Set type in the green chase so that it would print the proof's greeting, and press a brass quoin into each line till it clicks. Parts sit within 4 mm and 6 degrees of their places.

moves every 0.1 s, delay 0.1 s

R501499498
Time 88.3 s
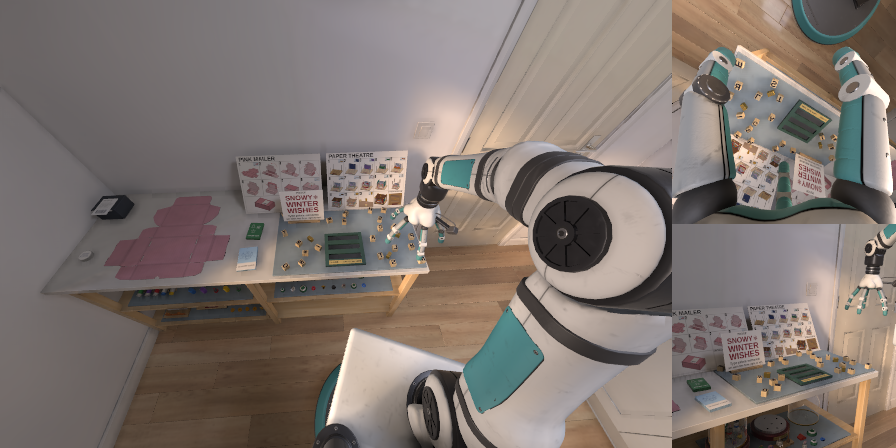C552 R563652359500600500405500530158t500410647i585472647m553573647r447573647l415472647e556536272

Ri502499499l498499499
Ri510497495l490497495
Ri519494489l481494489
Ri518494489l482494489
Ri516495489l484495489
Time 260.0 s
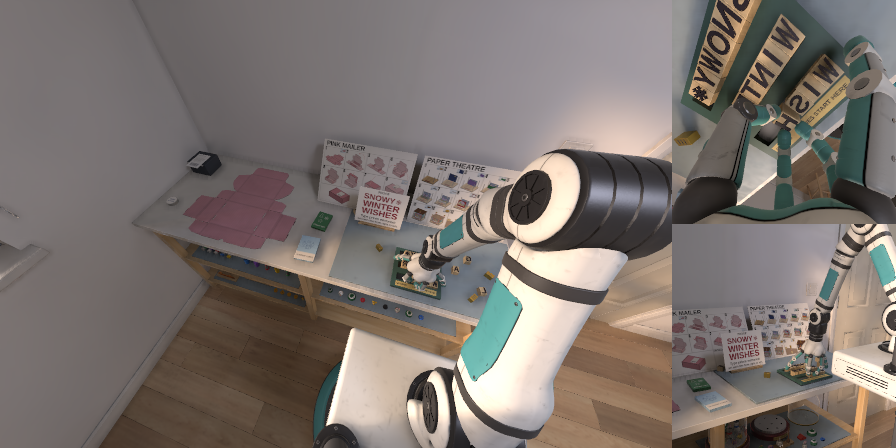C552 R574697340504599512443512419025t500480647i595469642m513518647r489515646l404469642e562543288

R501501499493500502500
R502503501488500504500t500504498m497494497r501501500
R504504501490500503500t500502499m499498499r501500500
R505504499495500502500t500500499m500501500r500501500
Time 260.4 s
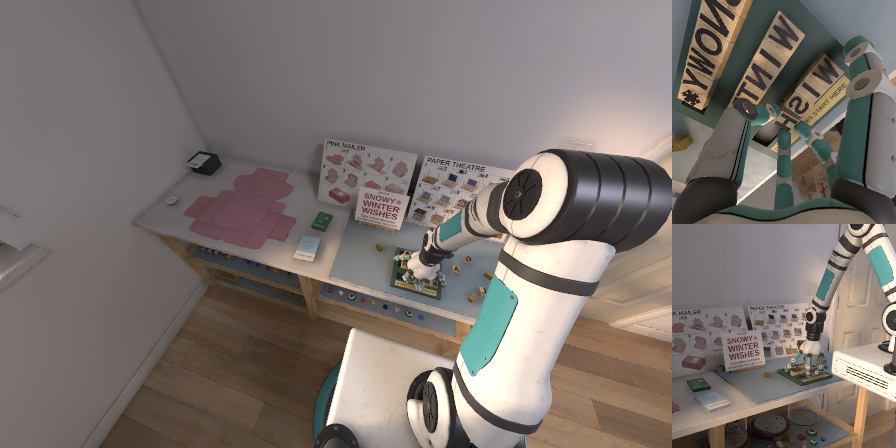C552 R574698341501600501443501418025t500480647i595469642m513518647r489515646l404469642e563545291

Rt500499500m501501500r499501500
R502500498m501501500
R502500499t500499500m501501500r499501500
Rt500498500m502503500r498503500
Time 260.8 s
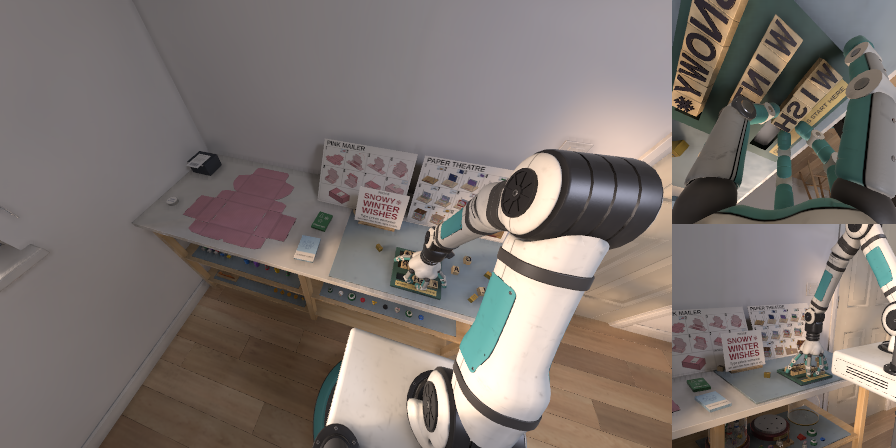C552 R575699340500600499443499418028t500478647i595469642m513519647r489516646l404469642e565547293

Rt500495499i506498497m502503500r497504500l494498497
Ri510497494l489497493
Rt500498500i511496492l488496491
R500498499i511496491m500500499l491497493
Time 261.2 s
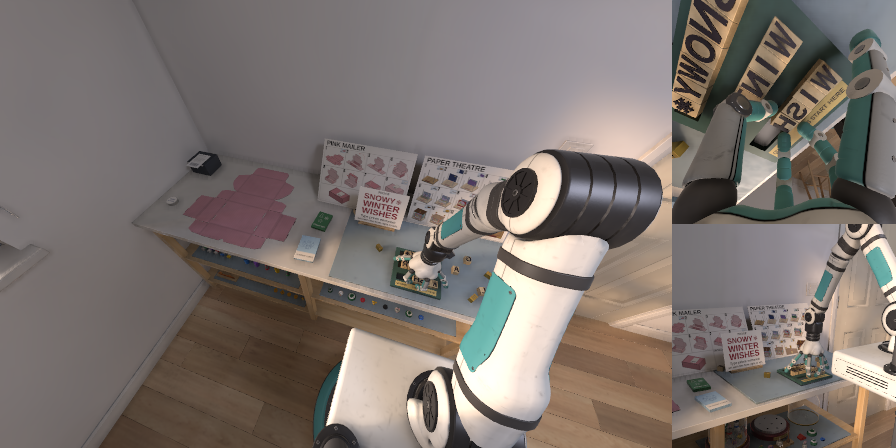C552 R576699340500600499443499418036t500474646i601467638m515521647r486520646l397467638e565547293

R501494499i509497493l492497493
R503489498500501500500i507498495
R513484493500504500500
R525482488500508500500i501500499r499501501
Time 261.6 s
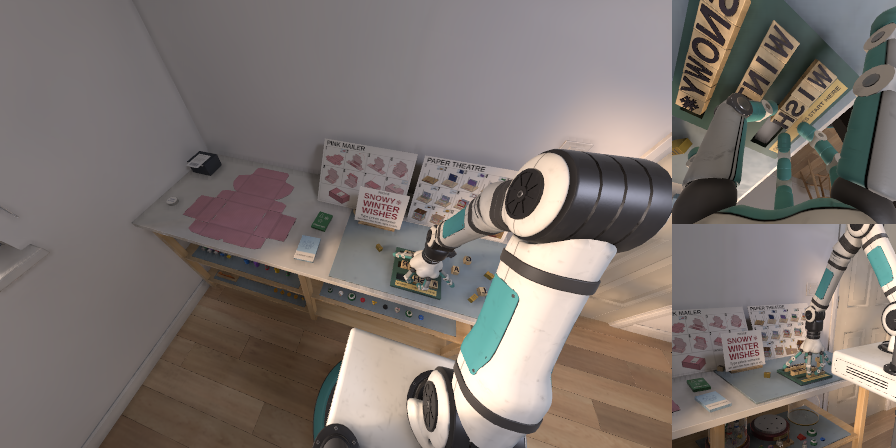C552 R576696340500600498442499419035t500474647i612463630m515521646r485520646l389464630e565546291

R540485481500512500500l499500499
R551490476500515499500
R556493473500517499500i502499498
R558495473500518499500
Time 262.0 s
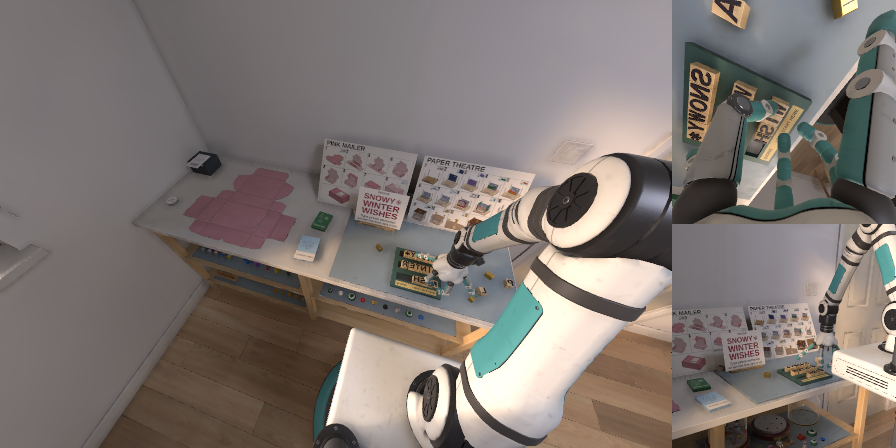C552 R594690332500600499428499431036t500474647i610464632m515521646r485521647l388463629e570542284

R559496473500518499500
R559497472500518499500
R558500472500518499500
R558503472500518499500
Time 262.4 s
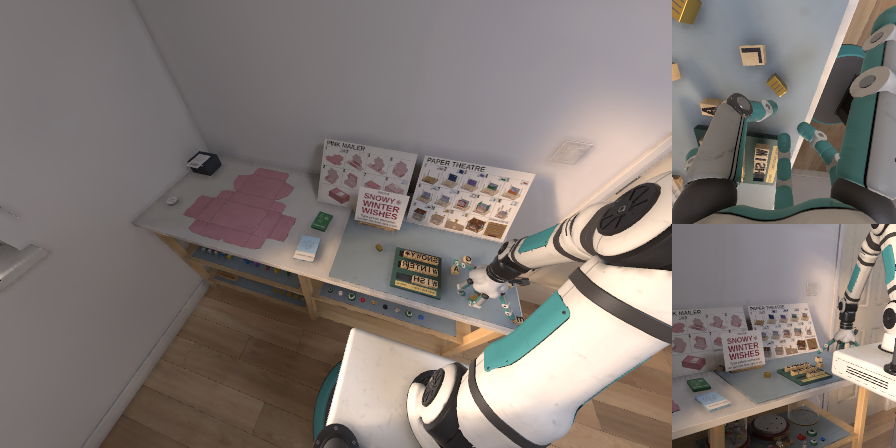C552 R619689321500600500412499453036t500474647i613463629m515521646r485521647l387463629e580542278

R558504472500518499500
R558505473500518499500
R554506475500517499500
R547507478500514499500
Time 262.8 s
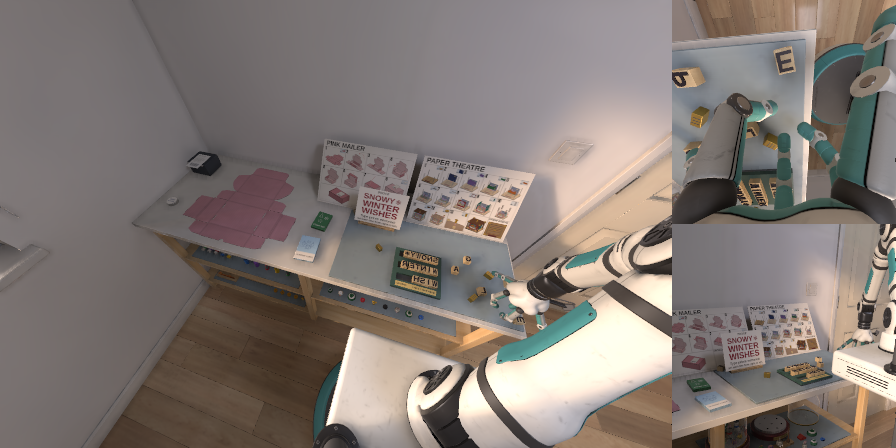C552 R644691309500600500402500478036t500474647i613463629m515521646r485521647l387463629e592546274

R532507485499510499500
R518506491499506499500
R507503496
hold
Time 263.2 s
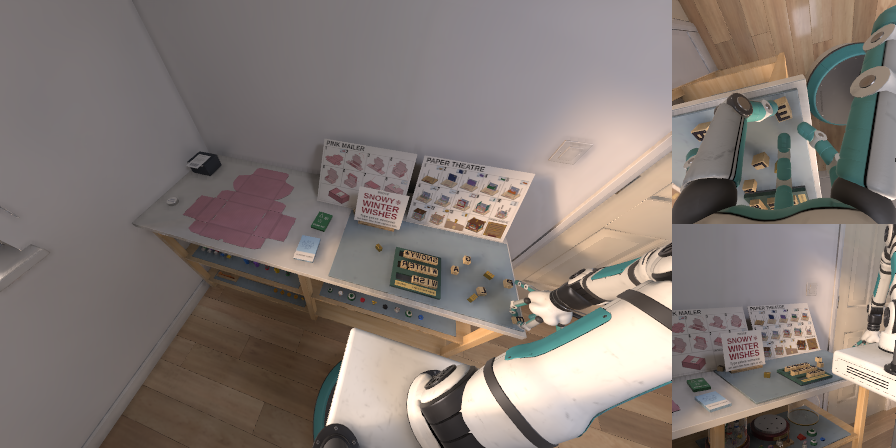C552 R656694304500600500400500491036t500474647i613463629m515521646r485521647l387463629e601551273

hold
hold
hold
hold
R498499500
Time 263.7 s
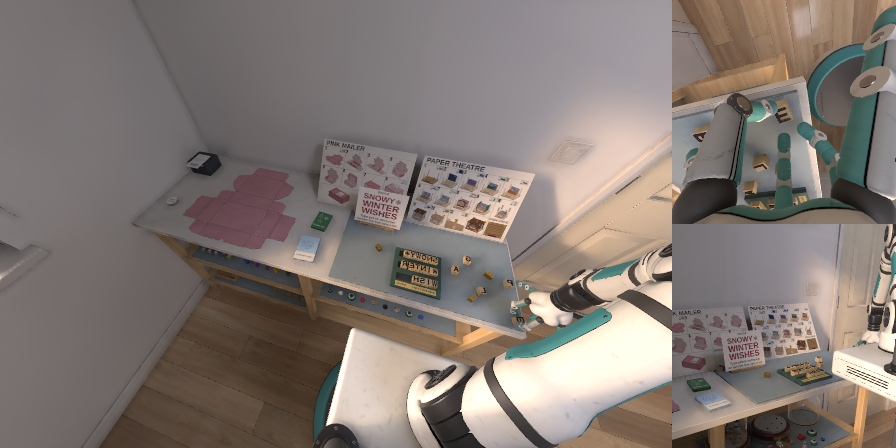C552 R656694304500600499400500491036t500474647i613463629m515521646r485521647l387463629e601551273

hold
hold
hold
R499506499501499500500
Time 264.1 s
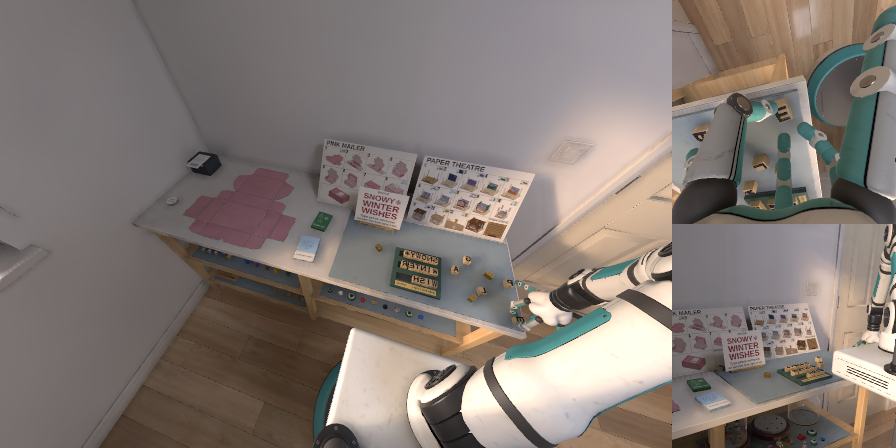C552 R656694304500600499400500491036t500474647i613463629m515521646r485521647l387463629e601551273

R499512499501498501500t500502500m500499501r501498500
R499513499t500505500m498496501r503495500
R500509500t500505500m497496500
R500505500t500505500m496495500r504495500
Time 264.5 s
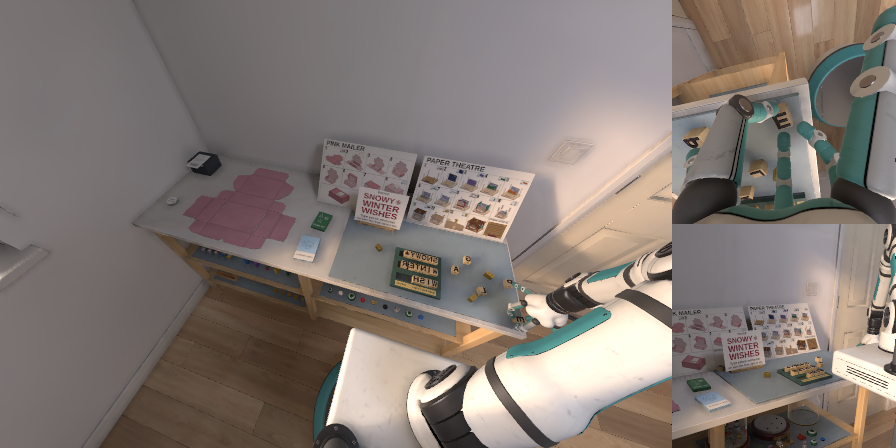C552 R655699304499600500401499489032t500477647i613463629m515520647r486519647l387463629e603553274

R499502499t500505500m496495500
Rt500502499m499499499r502497498
R499500499t500505497i498501502m498497497r503494496l503501503
Ri495502504l506502505
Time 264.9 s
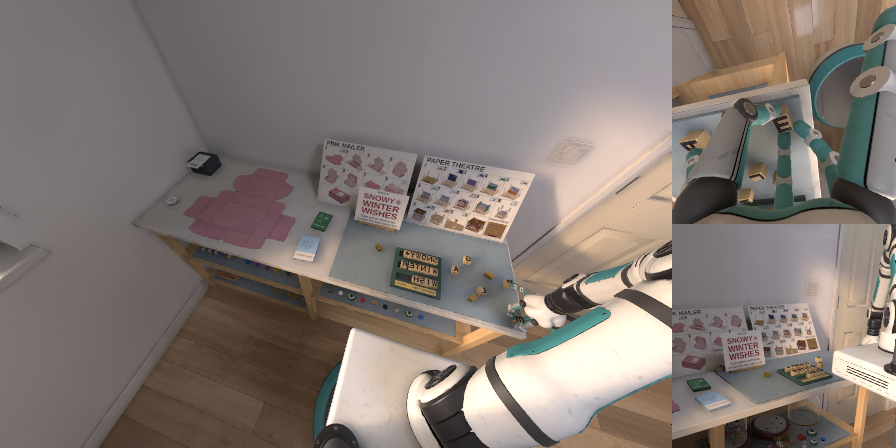C552 R656700304499600500401499489026t500479647i613463629m512516647r487518648l387463629e604554274

Rt500506497i494502506m497497498r504494497
R499498499i495502504m498499500l506502505
R499494499i498501502l506502505
R499488500t500505498l506502504
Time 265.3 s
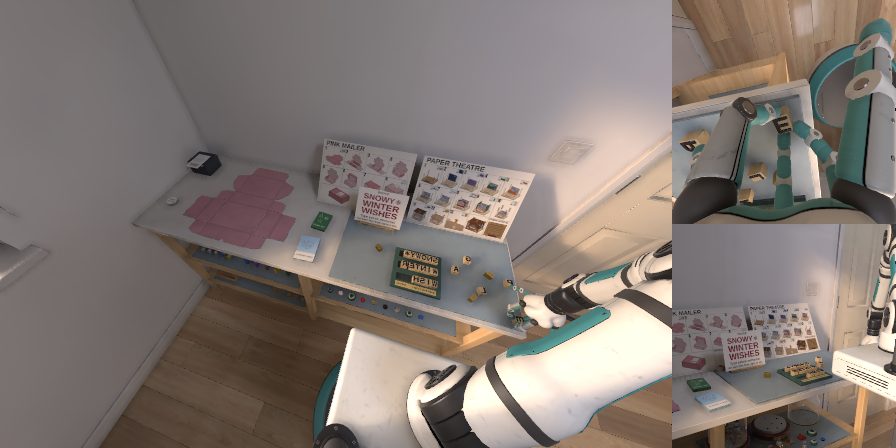C552 R655700304499600500401499489025t500480647i606466636m512516646r487518647l394466635e604554274

R494480502500503500500i497501502l506502504
R487476505499507500500i499500500r503493497
R473479511498514500500
R458485518498522500500i498500501
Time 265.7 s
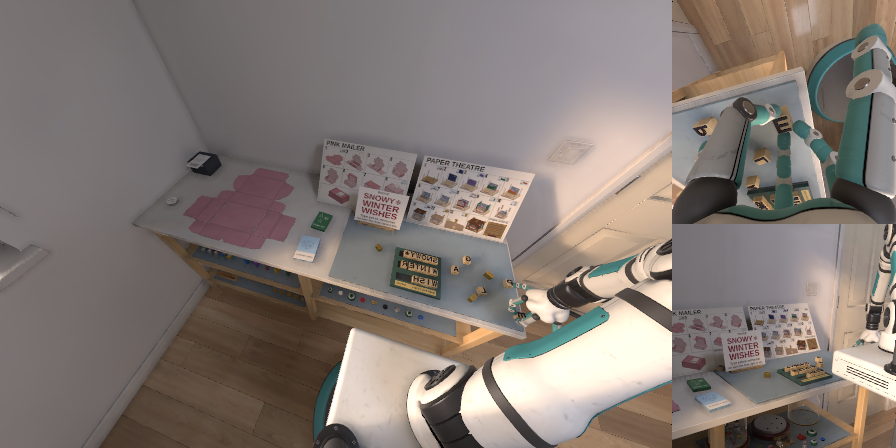C552 R652692306500600499400500496025t500480647i603467637m512516646r487517647l400468639e599550273

R448490523498528500500i495501503r504493497
R444493525498531500500t500506498i494502504l502500501
R443495526497532500500i495502504m498498499l503501502
R442495525497532500500i496502503l503501502
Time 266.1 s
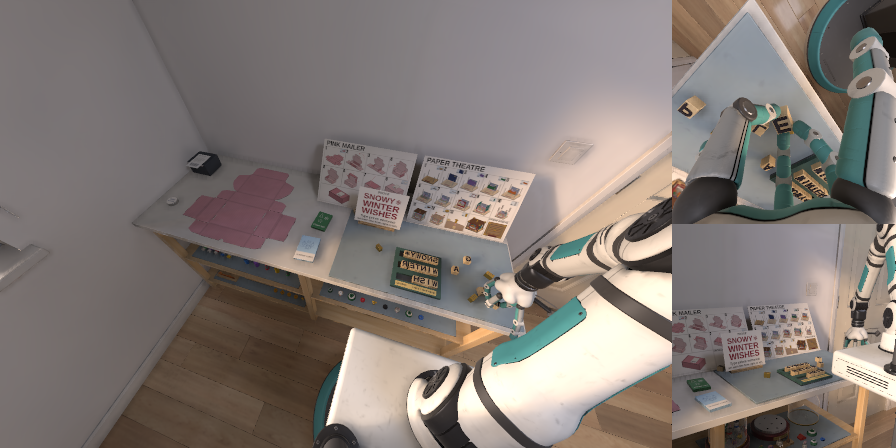C552 R630688316499600496407501537025t500480647i599467639m511516646r487517647l401468639e587544275

R442497525497532500500t500506497l503501502
R442499525498532500500m498499499
R442502525497532499500
R443503526497532499500
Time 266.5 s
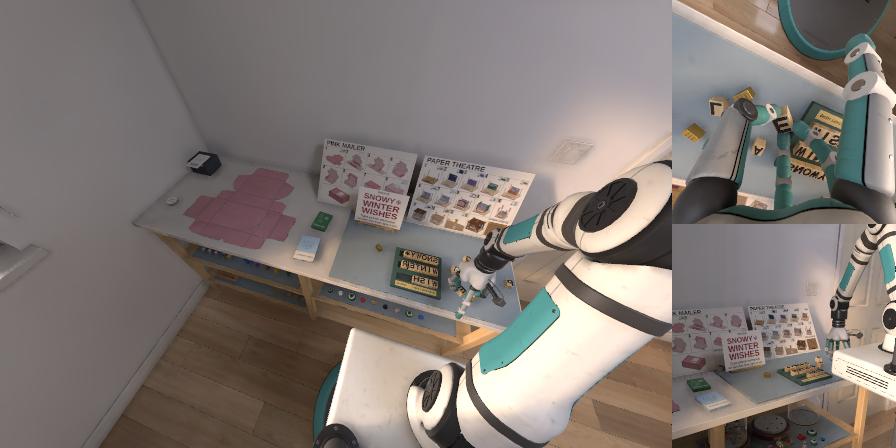C552 R605687326498600492434505575025t500480647i596469642m511515646r487517648l404469641e576542280

R443504526497532499500
R444505525497532498500
R447506524498530498500
R453507520498526499500
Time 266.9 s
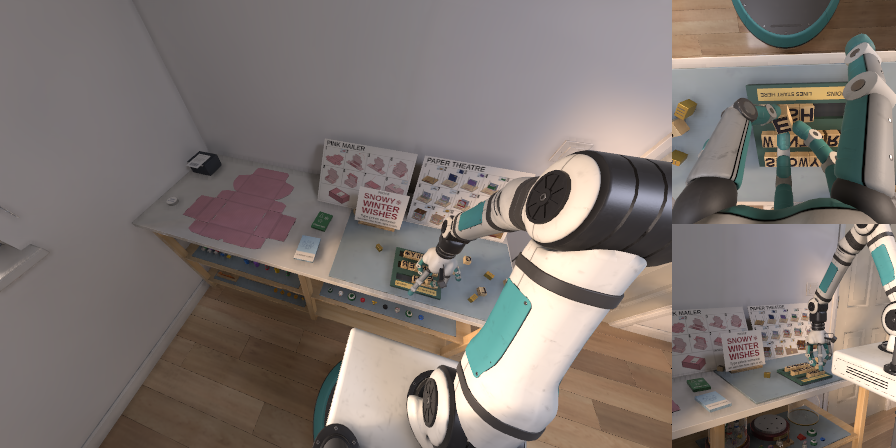C552 R581689337498599488476511596025t500480647i596469642m511516646r487517648l404469642e567543287

R468507513499518500500
R483506507499510500500
R494503503500505500500
Rt500504498i500500499m500501500r504494497l499500500
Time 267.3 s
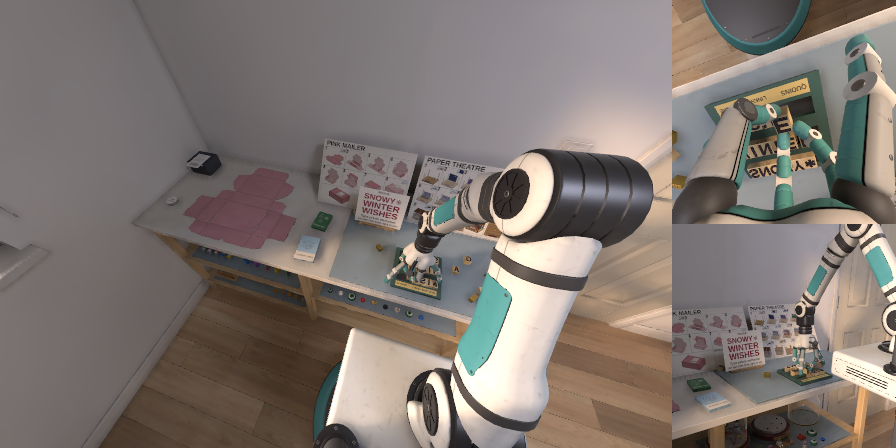C552 R569692342497599486499514599025t500480647i596469642m511516646r487517648l404469642e562546293

Ri502499498l497499499
Ri503499498l497499498
Ri504498498m499500500l497499498
hold
Rr505493496
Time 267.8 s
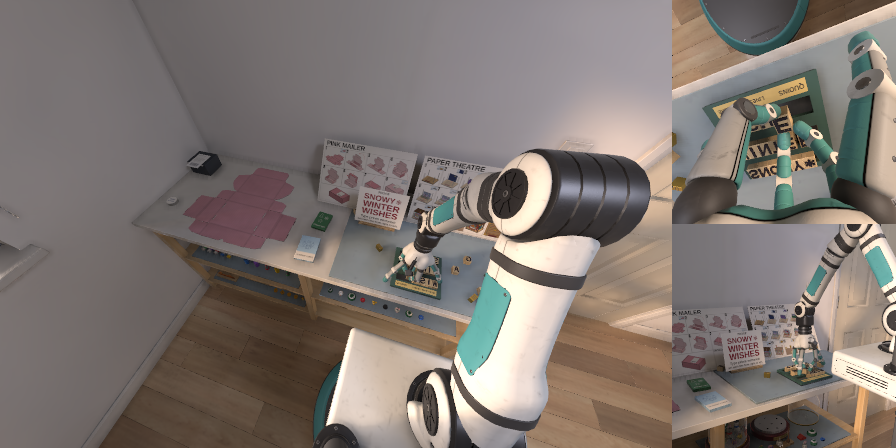C552 R568692343496599487500513599026t500480647i599468640m512517647r487518648l401468640e561546293

R502499499
hold
Rr504493497
hold
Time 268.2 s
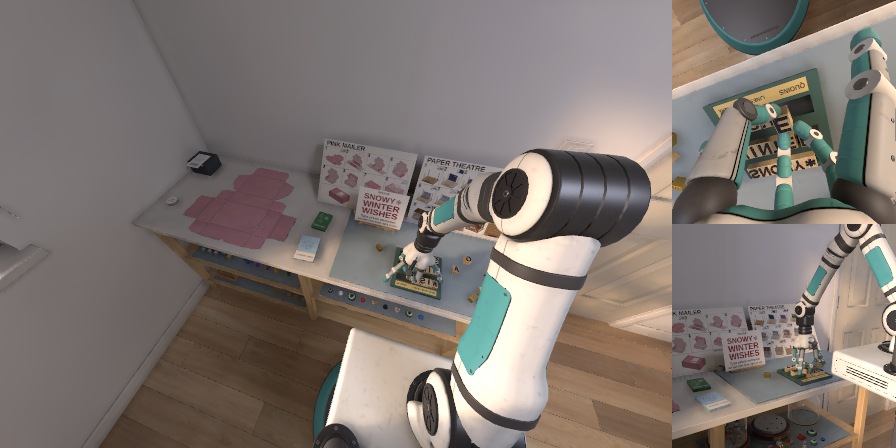C552 R569692343496599487500513599026t500480647i600467639m512516647r487518647l400467639e562546293

Rl501500500
R500502499
R501507499500501500500
R501509498
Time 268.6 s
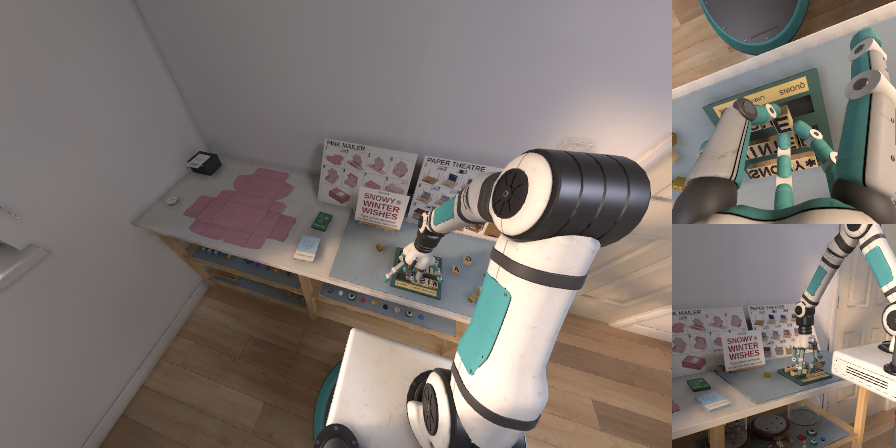C552 R569692343496599487500513599026t500480647i600467639m512517647r487518648l401468640e562547294

R502508498
R501505499500500500500
R501503499
R501502500499500499500
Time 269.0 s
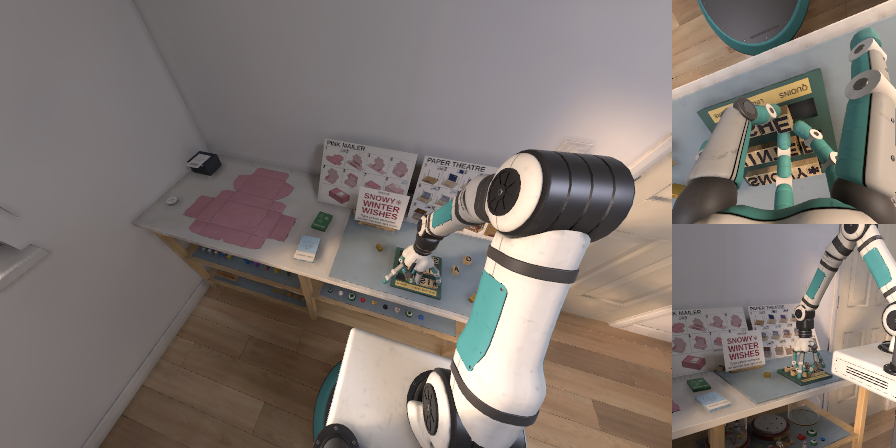C552 R569696343496599487501514599026t500480647i600467639m512517647r487518648l401468639e562549296

R501501502
R501500501503500496500
R500501497509500492500
R499502495511499492500t500503499m499500500r502496498
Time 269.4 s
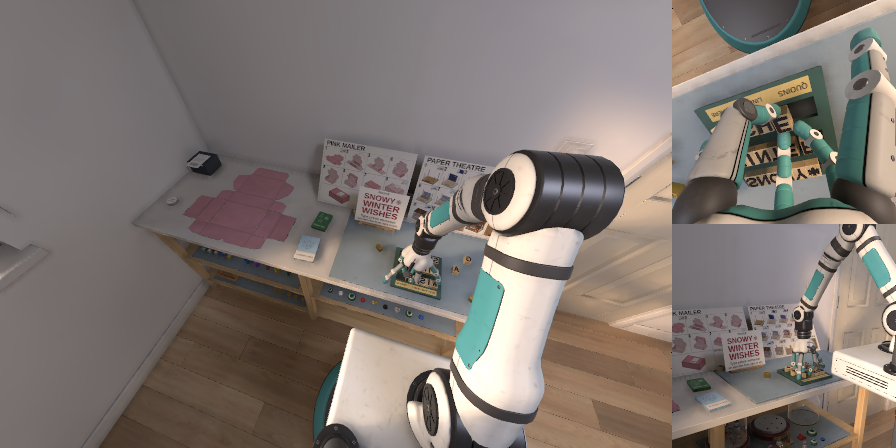C552 R569697343499599487501513599026t500480647i600467639m512516647r487517648l401468639e561549297

R500503496507499495500t500501500m499500500r499500500
R502503497502500497500t500499500m500501500r499501500
R503502498m501501500
R502500498r500501500
